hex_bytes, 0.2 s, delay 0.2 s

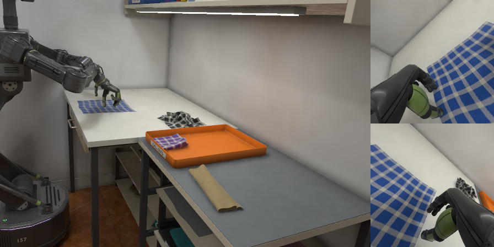R -377 470 1739, 3 100 0, 91 -3 41, 40, tips 12 2 124, 21 57 126, 4 57 125, -10 40 66, -21 39 60. L -483 472 1970, 2 100 1, -91 2 -41, 40, tips 12 -2 124, 21 -57 126, 4 -57 125, -10 -40 66, -21 -39 59. Base. Camera 1318, 2 30 95, 100 -7 0

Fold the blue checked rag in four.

8147F68748017FC7DB9568008008008008008008008008008008008008008008007F280587480B8017F5930800800800800800800800800800800800800800800800800800800
